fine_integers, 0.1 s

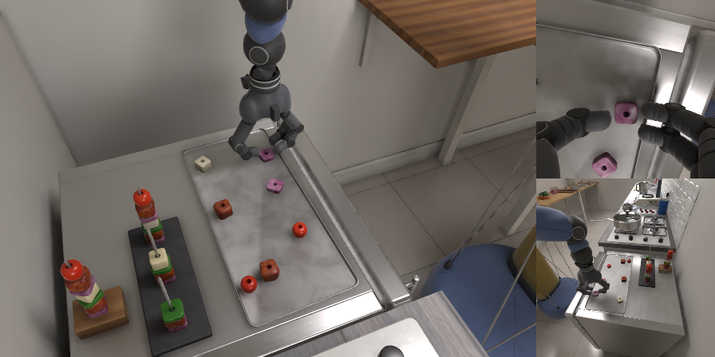R 767 -302 876, 0 0 -100, -98 -19 0, 32, tips 0 -28 159, 15 27 160, -15 26 160. Camera 971 361 1548, -20 -64 -74, -95 31 -1
76749,-30249,87568,-24186,20044,-53,3232,0,-2831,15854,1517,2661,15983,-1517,2640,16022

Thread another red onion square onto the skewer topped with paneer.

76705,-30201,86289,-24275,19931,-40,3218,0,-2772,15850,1517,2672,15974,-1517,2651,16014
